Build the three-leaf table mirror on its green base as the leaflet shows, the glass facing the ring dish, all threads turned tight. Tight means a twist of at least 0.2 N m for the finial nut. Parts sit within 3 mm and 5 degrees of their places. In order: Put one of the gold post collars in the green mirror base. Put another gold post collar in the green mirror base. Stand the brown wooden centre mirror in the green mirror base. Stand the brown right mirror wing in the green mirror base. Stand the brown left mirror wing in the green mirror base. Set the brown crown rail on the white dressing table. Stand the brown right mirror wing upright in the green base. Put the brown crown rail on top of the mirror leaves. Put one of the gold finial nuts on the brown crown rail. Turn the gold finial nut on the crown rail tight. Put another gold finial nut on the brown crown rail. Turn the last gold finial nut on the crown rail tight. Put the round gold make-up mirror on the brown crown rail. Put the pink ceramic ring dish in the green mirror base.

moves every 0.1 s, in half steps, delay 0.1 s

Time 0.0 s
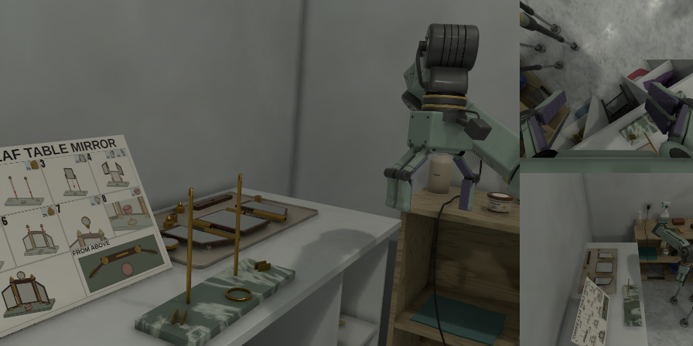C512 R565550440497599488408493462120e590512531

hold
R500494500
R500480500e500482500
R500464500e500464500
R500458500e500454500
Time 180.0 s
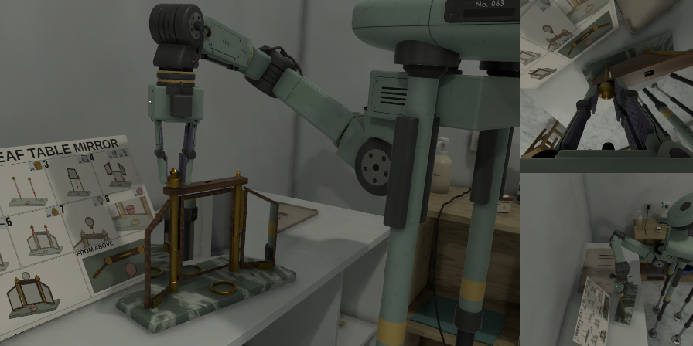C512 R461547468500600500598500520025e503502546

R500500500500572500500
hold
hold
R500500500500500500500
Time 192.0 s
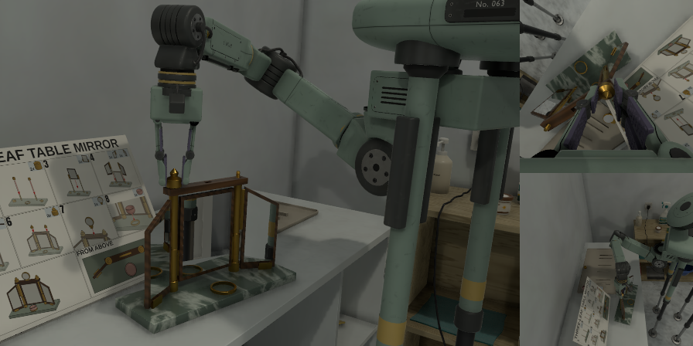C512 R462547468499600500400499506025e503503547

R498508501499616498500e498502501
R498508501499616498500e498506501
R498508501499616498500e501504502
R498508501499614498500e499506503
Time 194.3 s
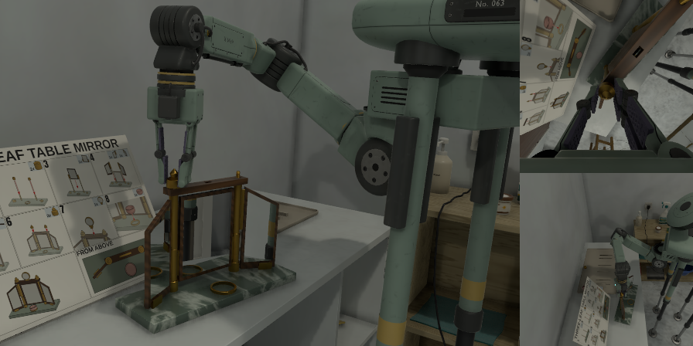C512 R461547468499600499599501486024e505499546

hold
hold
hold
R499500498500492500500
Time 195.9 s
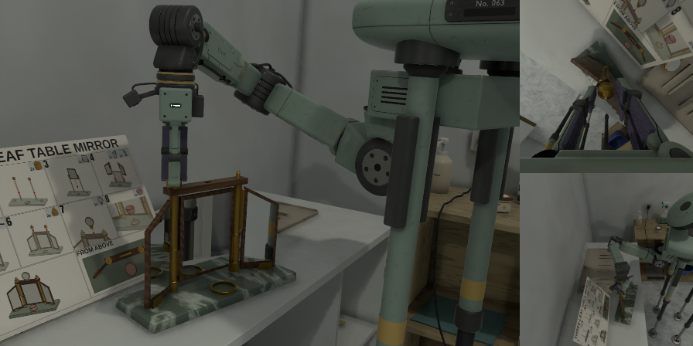C512 R461547468500600500463500593033e498512546

R500500500500386500500e503496501
R500500500500386500500e497504499
R500500500500382500500e500500500
R500500500500382500500e500502500
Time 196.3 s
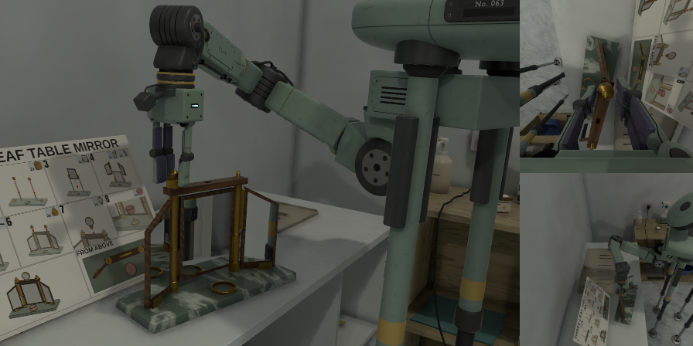C512 R461547468500600500407500536033e497513546

R500500500501386502500e503496501
R500500500500384500500e503494501
R500500500500386500500e500498500
R500500500500384500500e500502500
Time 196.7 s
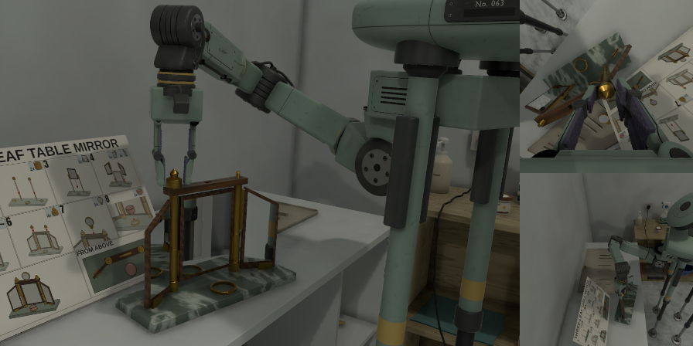C512 R461547468500600500410500455033e498512547

R500500500501384502500e497506499
R500500500501384502500e502496499
R500500500500384500500e500498500
R500500500502384499500e502494499
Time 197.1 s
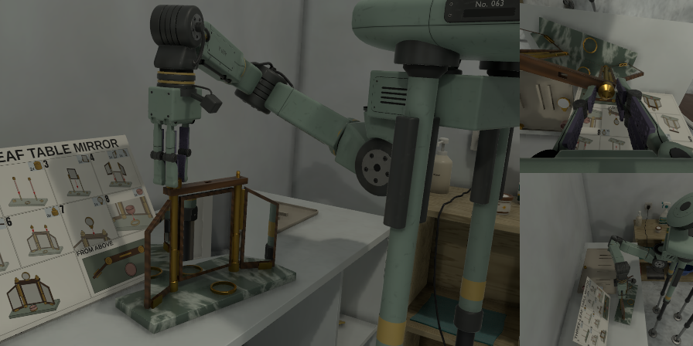C512 R461547468499600500472499404033e498512547

R500500500502382499500e496504497
R500500500501392502483e500500500
R500500500500428500500
R500500500500470500500
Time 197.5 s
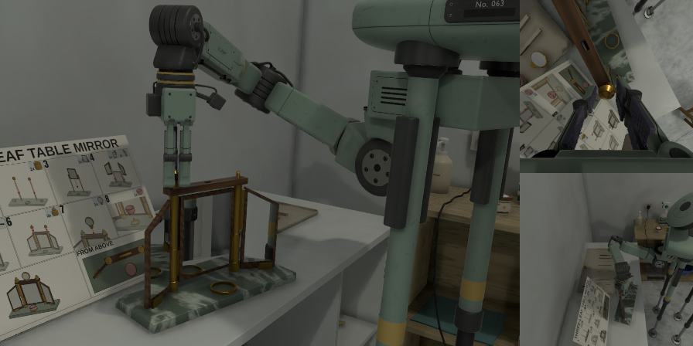C512 R461547468500600500548500412031e498512546

hold
hold
hold
R500500500500508500500
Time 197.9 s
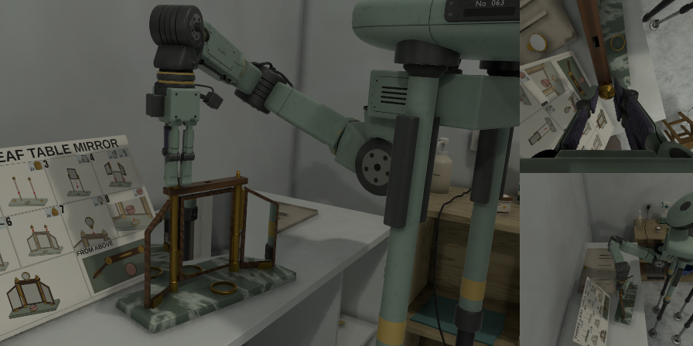C512 R461547468500600500553500415025e497512546

R500502500500546500500e515476503
R500502500500588500500
R500504500500610500500
R500506500500618500500e519468501
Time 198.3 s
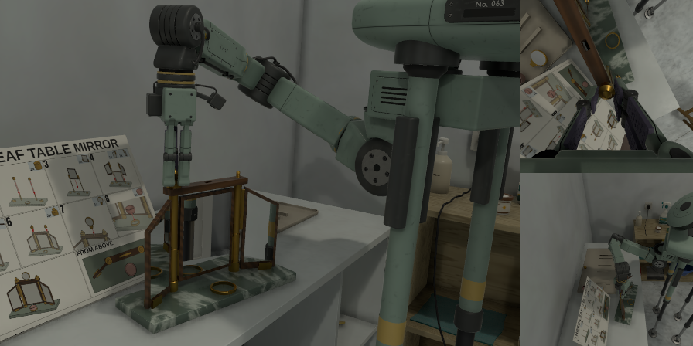C512 R461547468500600500514500401025e501505546

R500506500500616500500e509484500
R500508500500616500500e501502502
R498508501498614501500e501502502
R498508501498616501500e499504503
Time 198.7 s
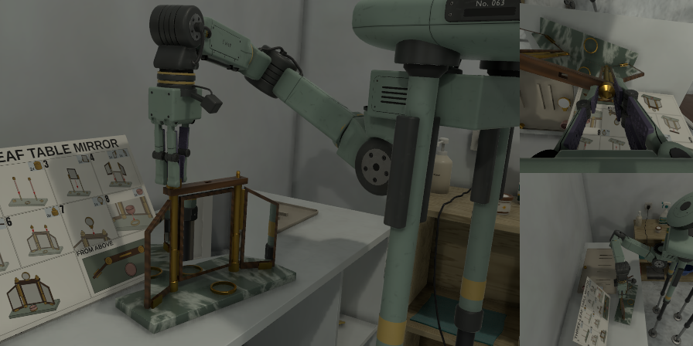C512 R462547468500600500436500423025e503503546

R498508501500616500500e499504503
R498508501499616498500e501502502
R498508501500618500500e499506503
R498508501500614500500e495512503
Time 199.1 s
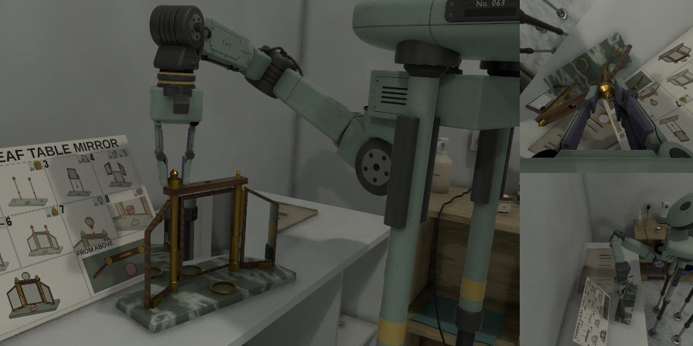C512 R462547468500600500400500496025e503503546

R498508501500614500500e498506501
R498508501500618500500e496508502
R498508501500618500500e499504503
R498508501500616500500e499504503
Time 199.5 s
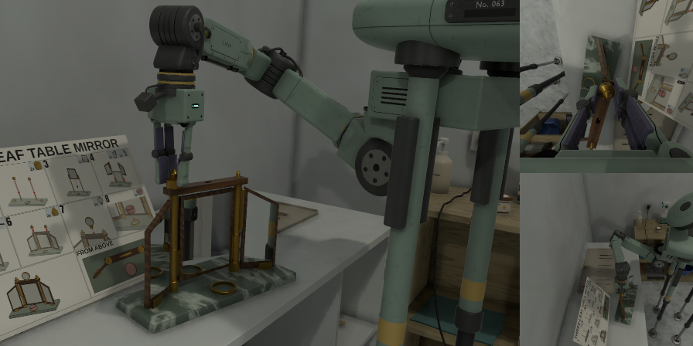C512 R462547468500600500429500571025e502504546

R498508501500614500500e499506503
R498508501500616500500e501500502
R498508501500618500500e499504503
R498508501500620500500e501500502
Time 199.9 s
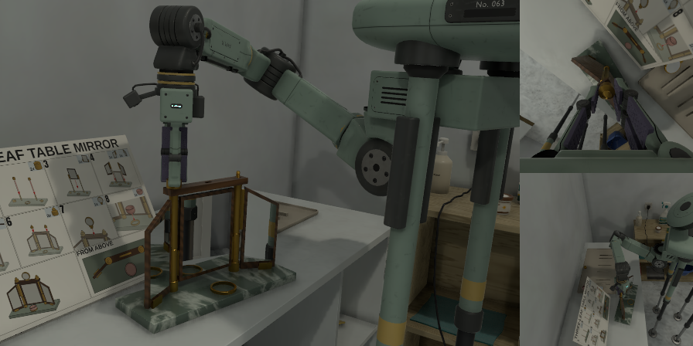C512 R461547467500600500503500600025e502504547

R501506502500620500500e500502500
R501504502502618499500e497502499
R502504499499616498500e502496499
R502502499499618498500e502496499
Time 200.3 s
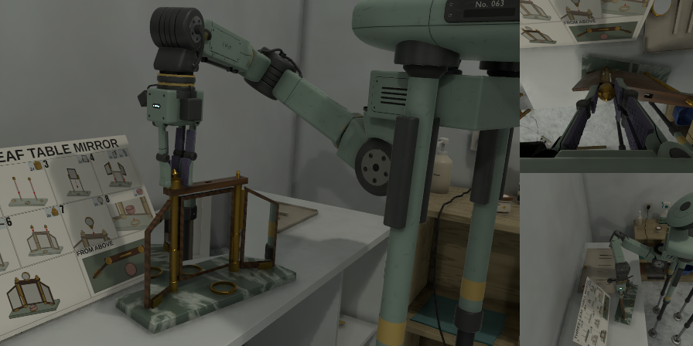C512 R461548468499600500576500565025e502504546

R500502500500618500500e508490502
R500502500501610497500
R500502500501572497500
Re504492500
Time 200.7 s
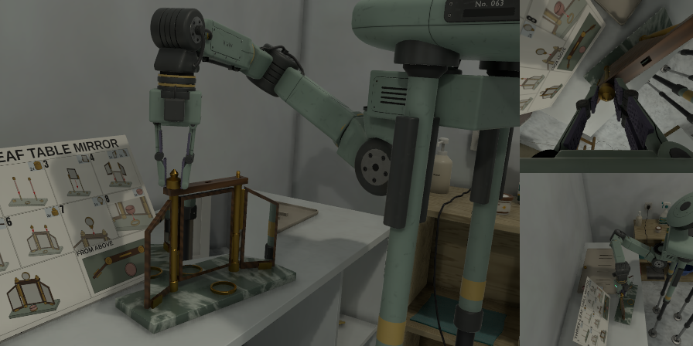C512 R461548468501600500600499493025e505500546

hold
hold
hold
R500500500500500500510
